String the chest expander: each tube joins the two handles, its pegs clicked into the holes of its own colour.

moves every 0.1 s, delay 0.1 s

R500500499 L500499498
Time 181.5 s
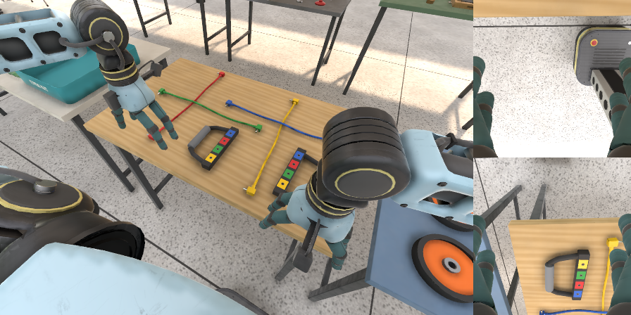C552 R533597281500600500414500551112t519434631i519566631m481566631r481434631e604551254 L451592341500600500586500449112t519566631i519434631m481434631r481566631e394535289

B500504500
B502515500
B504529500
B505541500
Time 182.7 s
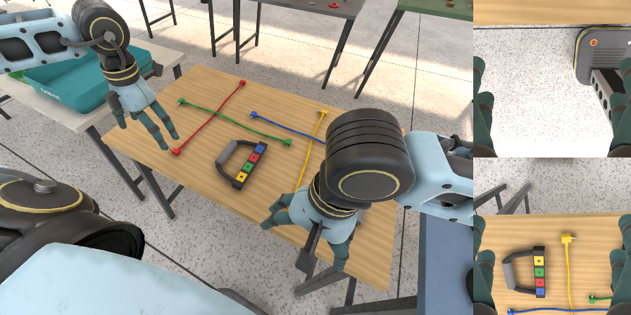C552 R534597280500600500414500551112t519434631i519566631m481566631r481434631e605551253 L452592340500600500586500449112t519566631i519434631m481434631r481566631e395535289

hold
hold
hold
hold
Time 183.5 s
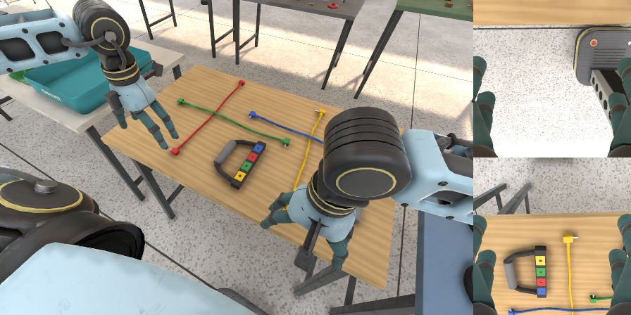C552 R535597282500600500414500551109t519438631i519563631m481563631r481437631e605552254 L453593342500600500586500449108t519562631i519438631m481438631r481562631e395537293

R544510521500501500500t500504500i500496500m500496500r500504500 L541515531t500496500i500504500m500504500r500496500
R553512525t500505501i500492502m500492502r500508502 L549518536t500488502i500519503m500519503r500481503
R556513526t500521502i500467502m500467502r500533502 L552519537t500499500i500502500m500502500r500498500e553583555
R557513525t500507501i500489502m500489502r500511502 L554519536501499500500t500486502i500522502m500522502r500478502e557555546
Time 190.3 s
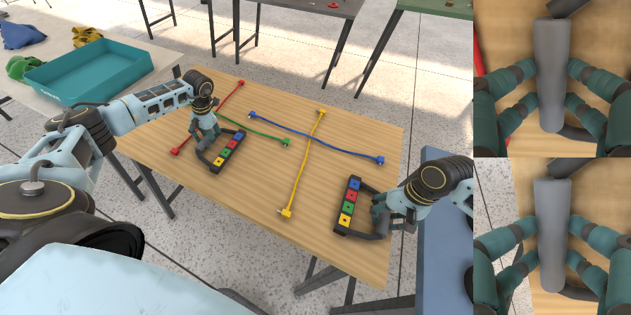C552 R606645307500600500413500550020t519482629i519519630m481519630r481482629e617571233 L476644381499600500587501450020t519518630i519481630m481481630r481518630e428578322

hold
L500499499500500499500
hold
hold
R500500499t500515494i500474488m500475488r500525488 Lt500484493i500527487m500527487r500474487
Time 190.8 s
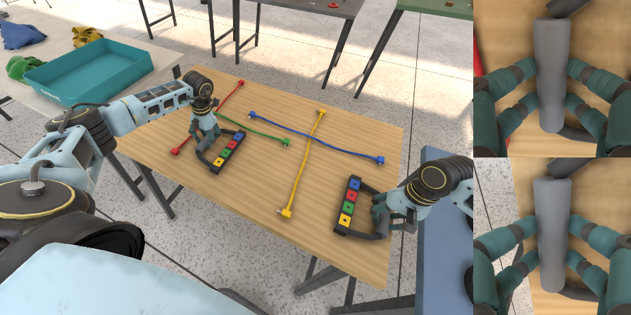C552 R607645307500600500413499550020t519482629i519519630m481519630r481482629e617571233 L476645381500600500587500450020t519518630i519481630m481481630r481518630e428579322

Rt500501500i500501500m500501500r500501500 Lt500501500i500501500m500499500r500499500
Rt500498500i500502500m500502500r500498500 Lt500502500i500498500m500498500r500502500
Rt500496500i500504500m500504500r500496500 Lt500503500i500496500m500496500r500504500
Rt500492500i500507500m500507500r500492500 Lt500508500i500492500m500492500r500509500
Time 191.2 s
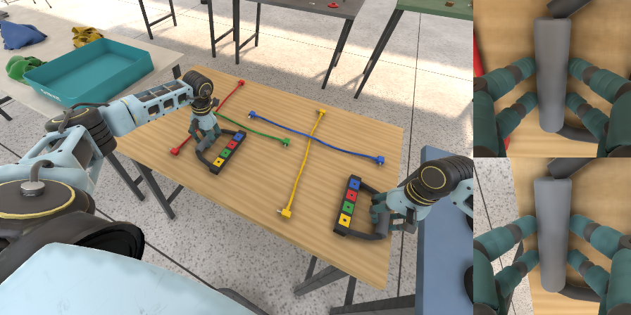C552 R607645307500600500413500550026t519480629i519522630m481522630r481480630e617571233 L476645381500600500587500450026t519520630i519479631m481479631r481521631e428578322

Rt500491501i500508500m500508500r500491500 Lt500510501i500491500m500491500r500509500
Ri500506501m500506501r500493501 Lt500507501i500494500m500494500
Rt500497502
R500498499t500499501 L500498498
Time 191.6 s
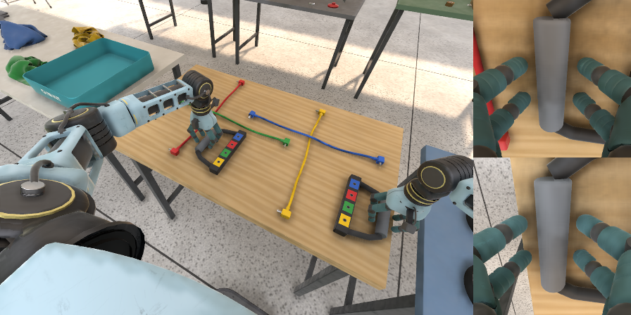C552 R607645307500600500413500550042t519471630i519529631m481529631r481471630e617571233 L476645381500600500587500450043t519530631i519471631m481471631r481529631e428578322

R500497499 L500496498
R500490499 L500488498
R500480498 L500477499
R499467497 L500464496500504500500
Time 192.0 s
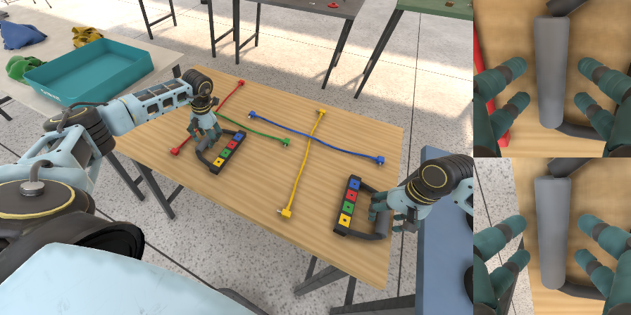C552 R607643307500600500413500550044t519470631i519530631m481530631r481470631e617570233 L476643381500600500587500450043t519530631i519470631m481470631r481530631e428578322

R497457494500499500500e507480494 L502453492500511500500
R494448491500498500500 L503446485500520501500
R490443486500497500500 L505442478500528501500
R485444478500496500500 L507444467500533500500
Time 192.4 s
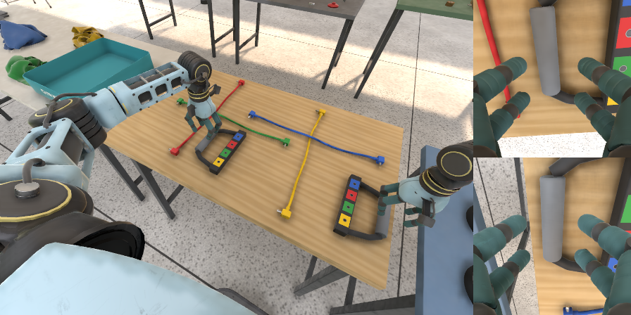C552 R605629305500600501413500549044t519470631i519530631m481530631r481470631e619565231 L477628379500600500579500439043t519530631i519470631m481470631r481530631e425574322

R479448469500496500500 L510451456500535500500
R477458465499496500500 L510461452499533500500
R478468468 L510471456499528501500
R483480476499498501500 L507481467499520500500
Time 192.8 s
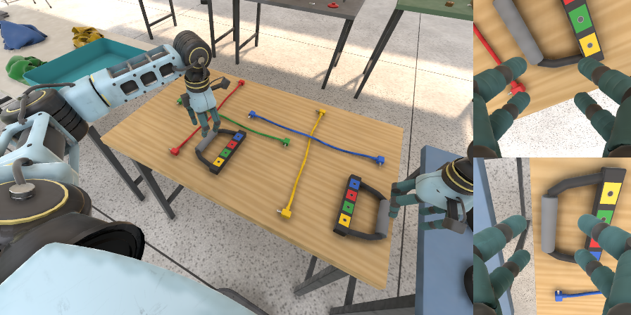C552 R598612295501600501411500545044t519470631i519530631m481530631r481470631e623558223 L481611364500600501548501412043t519530631i519470631m481470631r481530631e418567321

R490489486
L502496491
hold
hold
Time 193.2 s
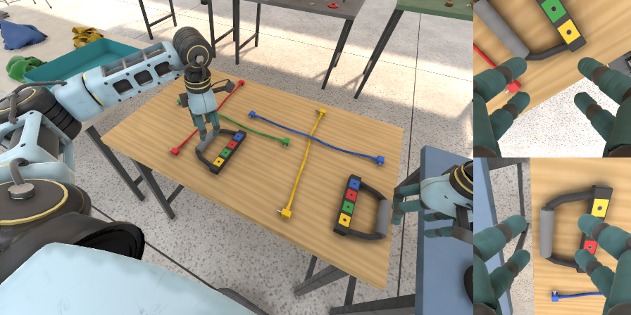C552 R596609292500600501410500544044t519470631i519530631m481530631r481470631e623557220 L482609360500600501539501408043t519530631i519470631m481470631r481530631e417566320

hold
hold
R490502504i500499500m500499500r500501500
R479505509t500506499i500491498m500491498r500509498
R463509517t500501500i500499500m500499500r500501500e490503531
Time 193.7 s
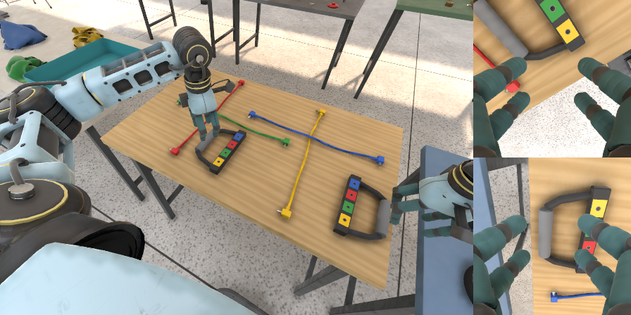C552 R593610293500600500410499544040t519472631i519528631m481528631r481472631e623557223 L482609360500600500539500408043t519530631i519470631m481470631r481530631e417566320

R451512523e484504542
R443514527500499500500e479505548
R439515528e474507550
R438515528
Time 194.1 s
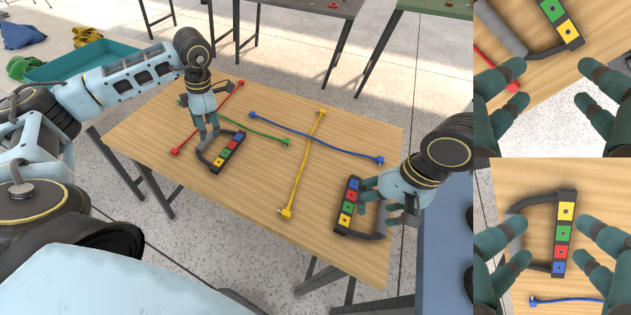C552 R577615302500600500410500543041t519472631i519528631m481528631r481472631e617559237 L482609360500600500539500408043t519530631i519470631m481470631r481530631e417567320

R438515529
R438515529
R439517528
R444524525501499500500
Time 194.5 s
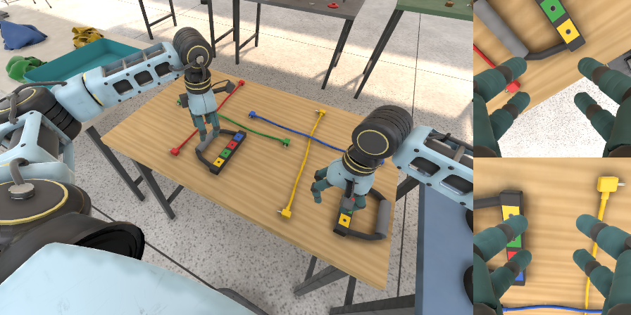C552 R559619310500600499410500543041t519472631i519529631m481528631r481472631e608562249 L482609359500600500539500408043t519530631i519470631m481470631r481530631e417567320

R452531522
R466537515
R479540509e478517511
R490536503e487514505
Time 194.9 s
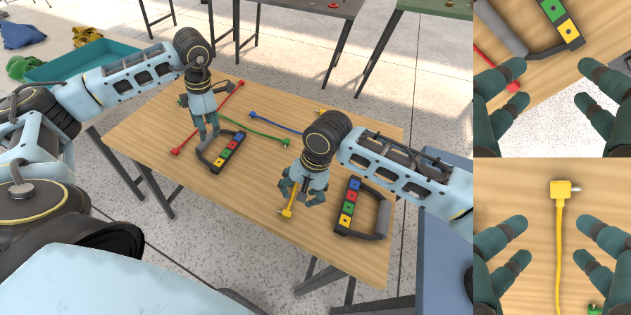C552 R545629317500600499409501542041t519472631i519529631m481528631r481472631e595567259 L482609359500600500539500408043t519530631i519470631m481470631r481530631e417567320

R497529501
R500518499
hold
hold
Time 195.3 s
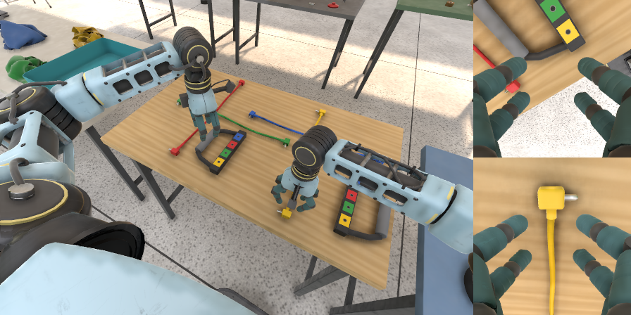C552 R543638318500600500409500542041t519472631i519529631m481528631r481472631e592570261 L482609359500600500539500408043t519530631i519470631m481470631r481530631e417566320

R500500499
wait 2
R501504500t500505500i500495500m500495500r500505500
R502509501500499500500
R503515501t500505500i500495500m500495500
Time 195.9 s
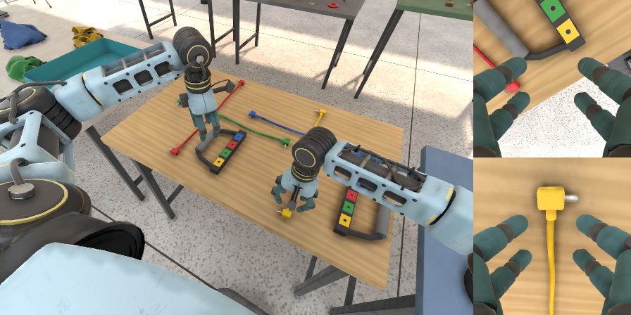C552 R543639319500600500409500542039t519473631i519528631m481528631r481472631e592571261 L482609359500600500539500408043t519530631i519470631m481470631r481530631e417566320

R503518501501498500500t500505500i500495500m500495500r500504500
R502516499t500505500i500495500m500495500r500504500
R500511497t500505500i500495500m500495500r500504500
R499506495500500500500t500505500i500495500m500495500r500504500
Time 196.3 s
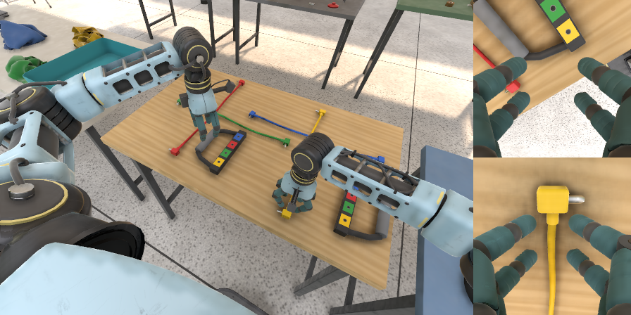C552 R544644319500600500409500541026t519480631i519521631m481521631r481478631e591573261 L482609359500600500539500408043t519530631i519470631m481470631r481530631e417566320

R498503494t500505500i500495500m500495500r500504500
R498501493t500505500i500495500m500495500r500504500
R498500494t500499500i500500499m500495500r500504500
R499500495i500501500m500495500r500504500
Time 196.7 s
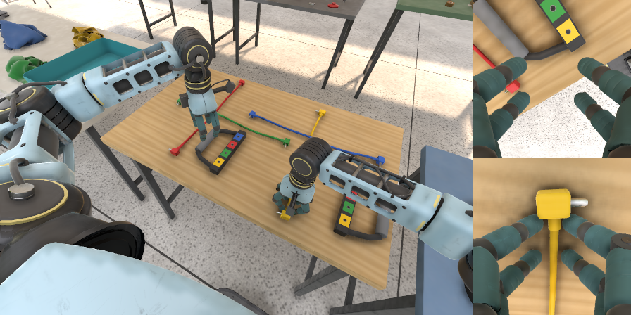C552 R543646318500600500409500541014t519486631i519516631m481516631r481483631e591574260 L482609359500600500539500408043t519530631i519470631m481470631r481530631e417566320

Rm500495500r500504500
Rm500495500r500504500
Rm500495500r500504500
Rm500495500r500504500
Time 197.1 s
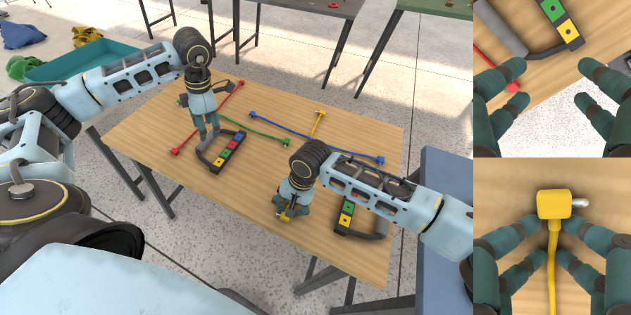C552 R543646317500600500409500541017t519483631i519517631m481510631r481487631e591574260 L482609359500600500539500408043t519530631i519470631m481470631r481530631e417566320

Rm500494500r500505500
R501498499m500493499r500506500
R501496498m500492499r500507499
R501490498m500493498r500508499
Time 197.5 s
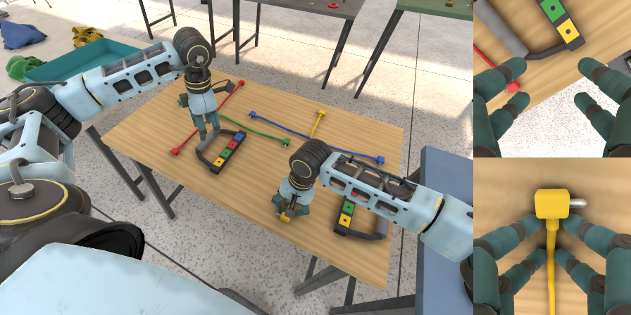C552 R543646317500600500409500541018t519483631i519517631m481509633r481488632e591574260 L482609359500600500539500408043t519530631i519470631m481470631r481530631e417566320

R501482499500501500500t500516493i500476489m500473484r500527485
R504474499499508498500t500531482i500456469m500455460r500545462
R508469499497516496500t500502502i500498502m500494498r500505498
R512465499495525494500t500496504i500505505m500495498
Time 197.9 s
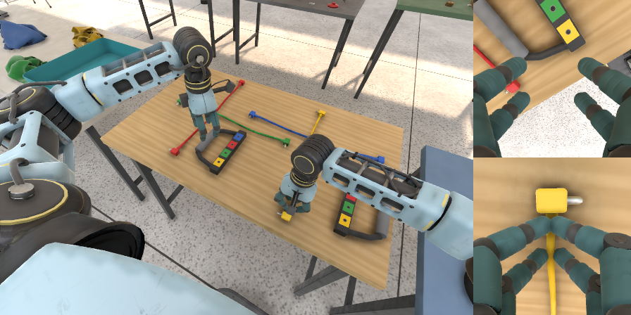C552 R543640317501600500411501545000t519493627i519503626m481508633r481489633e592571260 L482609359500600500539500408043t519530631i519470631m481470631r481530631e417566320

R516463500493531493500t500498503i500503504e496479508 L502499498501501500500
R522464501492535492500t500503501i500498502r500505498e495480508 L510499492504503499500
R527467501491537492500i500496501 L520500485508505498500
R533473501490538493500t500504500i500495500 L534500474514509496500
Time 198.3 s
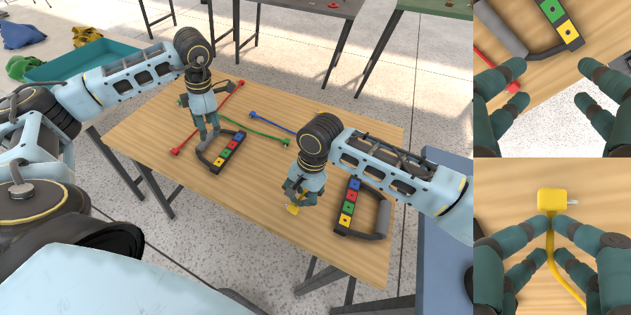C552 R548630317506599492428510568000t519491631i519507631m481509633r481488633e592566262 L483609359500600501538501408043t519530631i519470631m481470631r481530631e417567320

R538478501489538495500t500505500i500494499 L546500465519512494500
R542481501488538496500t500506500i500494499 L554499460522515493500
R543482501488538497500t500507499 L557499458524516493500
R543483502488538498500t500516491i500475485m500473485r500527486 L557500457524516494500
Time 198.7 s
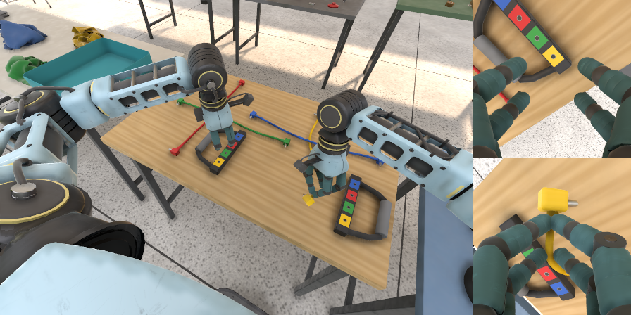C552 R559622318506597477464523590000t519494632i519506633m481509633r481488633e592563262 L496610350506598520528517406043t519530631i519470631m481470631r481530631e419569321

R542484502489537499500t500530478i500456462m500454462r500546464 L558501457525515495500
R537486501490532500500t500539463i500448435m500447436r500554439 L558501457525514496500
R530488500492526500500t500538465i500449436m500447436 L558500457526514496500e559520513
R519492499495517500500t500537466 L558499457526514497500e566508514
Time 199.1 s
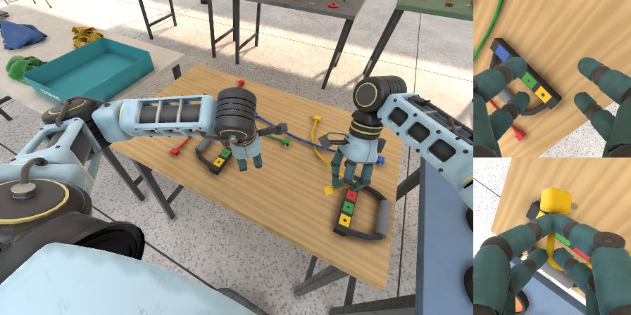C552 R573617319495593464503536593000t519497630i519506633m481508633r481488633e591562263 L514610338517588544513542410043t519530631i519470631m481470631r481530631e431576325

Rt500536468 L558500456526514498500e574494514
L557500457527513499500e583482510
R501499498 L557501457528511500500e591472504
L557502458528510501500e596466493
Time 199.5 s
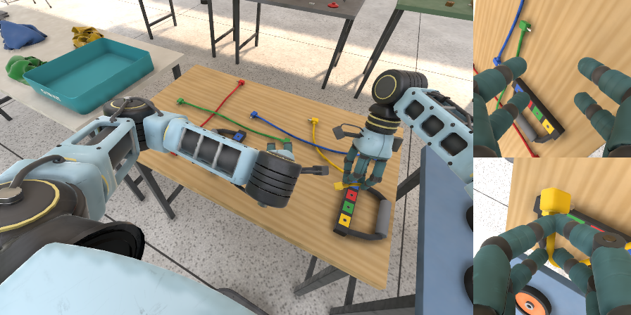C552 R577615319489591461517540590000t519498630i519506633m481508633r481489633e590561263 L536610323528569567501569428043t519530631i519470631m481470631r481530631e462574329

R500500498500500500500 L555502460527510501500e594466480
L547501465523509501500e579469474
L536500472518507501500e560474474
L521499483511504501500
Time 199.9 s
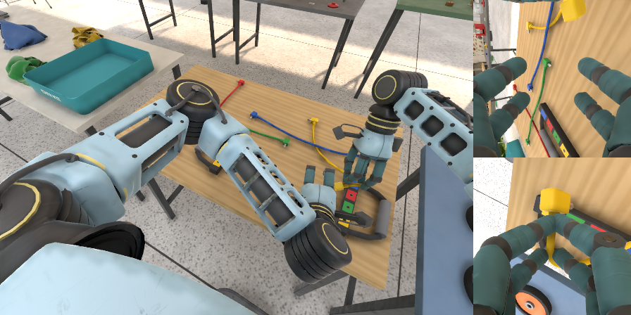C552 R577615319489591461517540590000t519498630i519506633m481508633r481489633e590561264 L551610312534549580494586449043t519530631i519470631m481470631r481530631e485566325

L510500491
hold
R499499499 L500500499500501500500
hold
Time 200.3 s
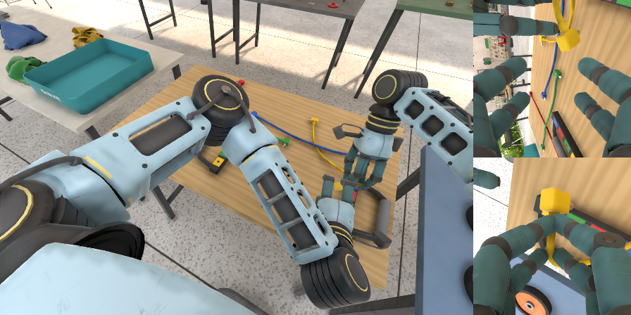C552 R577615319489591461517540590000t519498630i519506633m481508633r481489633e590561264 L557610308536542584492591458043t519530631i519470631m481470631r481530631e495562320

L499499499
hold
hold
hold
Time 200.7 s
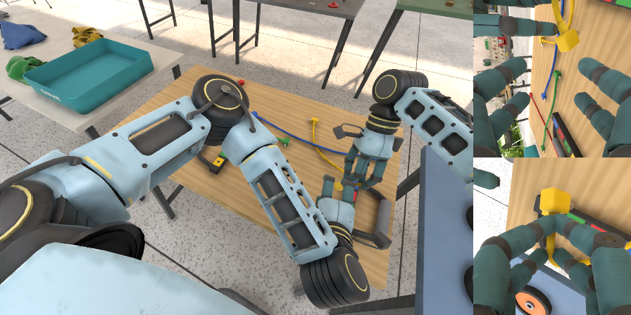C552 R577614319489591461517540590000t519498630i519506633m481508633r481489633e590561264 L557610308537542583492591458043t519530631i519470631m481470631r481530631e494562320

hold
hold
hold
hold
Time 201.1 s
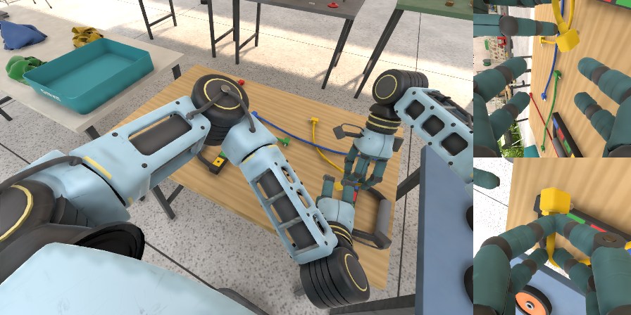C552 R577614319489591461517540590000t519498630i519506633m481508633r481489633e590561264 L557610308537542583492591458043t519530631i519470631m481470631r481530631e494562320

hold
hold
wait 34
L499500501495501497500e494493505
L498500503489502494500e486485511
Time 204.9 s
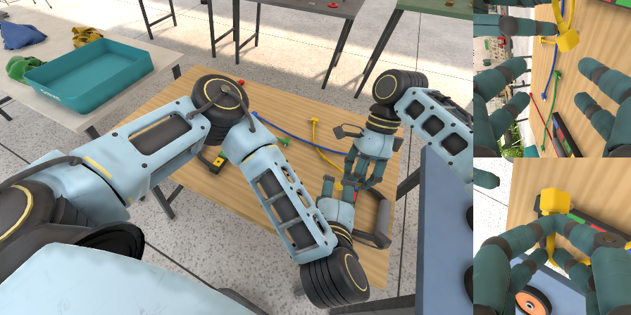C552 R577614319489591461517540590000t519498630i519506633m481508633r481489633e590561264 L557610308537542583492590458043t519530631i519470631m481470631r481530631e494562320

L497501506480503489500e475473518
Re498496501 L495502508473504486500e462468521
L495502509468505485500e449474525
L495501509465504485500
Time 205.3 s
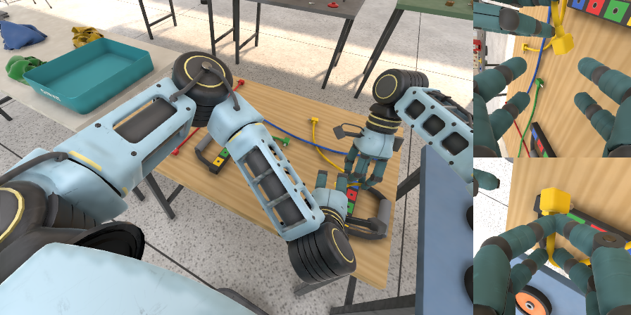C552 R577614319489591461517540590000t519498630i519506633m481508633r481489633e590561264 L557611310545554571500580439043t519530631i519470631m481470631r481530631e488555324

L495501509464503486500
L495501509465503487500
L496501508469502490500
L497501507476502492500
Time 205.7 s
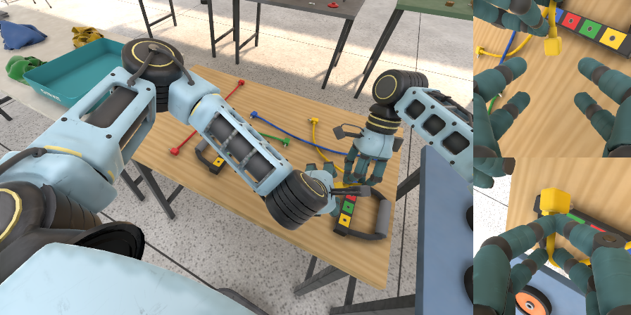C552 R577615319489591461517540590000t519498630i519506633m481508633r481489633e590560264 L556612312557569544507549413043t519530631i519470631m481470631r481530631e469552331

L498500504485501495500
hold
hold
hold
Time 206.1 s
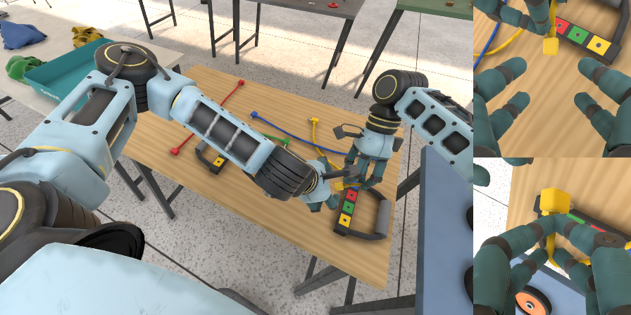C552 R577615319489591461517540590000t519498630i519506633m481508633r481489633e590560263 L555612314561573531509533406043t519530631i519470631m481470631r481530631e457554333

hold
L500500499
hold
L500501499
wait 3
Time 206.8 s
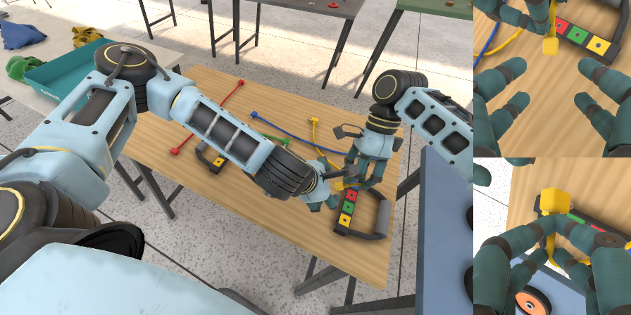C552 R577615319489591461517540590000t519498630i519506633m481508633r481489633e590560264 L555612314561573531509533406043t519530631i519470631m481470631r481530631e457554333

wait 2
L505505502498502501500t500495500i500504500m500504500r500496500
L511510506495503503500
L516516509494504503500t500495500i500504500m500504500r500496500
L518519510495503503500t500495500i500504500m500504500r500496500
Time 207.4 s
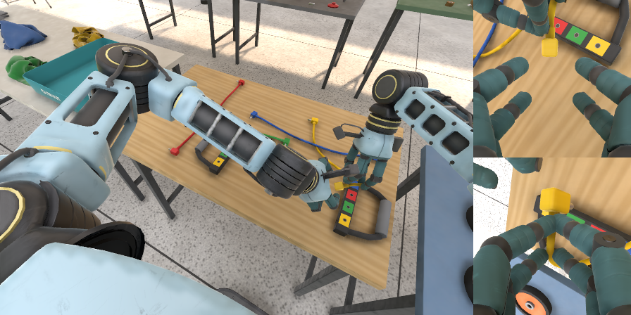C552 R577615319489591461517540590000t519498630i519506633m481508633r481489633e590560264 L557614315561574529507531405037t519526631i519473631m481473631r481528631e458555333

L516518508497502502500t500495500i500504500m500504500r500496500
L512516506t500495500i500504500m500504500r500496500
L508510503t500495500i500504500m500504500r500496500
Lt500495500i500504500m500504500r500496500
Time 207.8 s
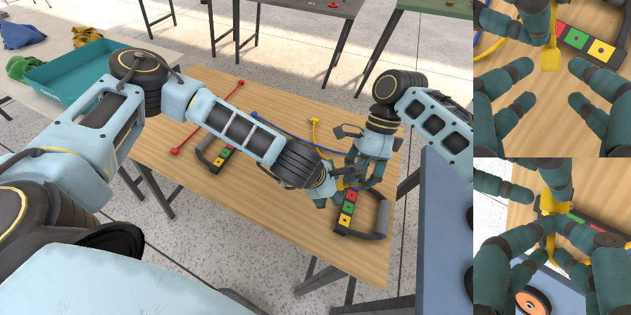C552 R577615319489591461517540590000t519498630i519506633m481508633r481489633e590560263 L562621318559577524503527404026t519520631i519478631m481478631r481523631e462557332

Lt500495500i500504500m500504500r500496500
L500500499t500495500i500504500m500504500r500496500
L500500499t500495500i500504500m500504500r500496500
Lt500499500i500501500m500504500r500496500
